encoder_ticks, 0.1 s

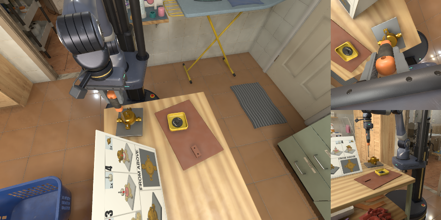R joints -22 26 63 0 92 -160, 493 177 1112, -1 0 -100, 3 -100 0, 31. Torso joints 462. Base. Camera 774 362 1507, -53 -4 -84, -7 100 0
1798,2344,2760,2054,3095,233,31,462,0,0,2048

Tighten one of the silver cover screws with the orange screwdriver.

1798,2344,2776,2055,3079,410,22,462,0,0,2048
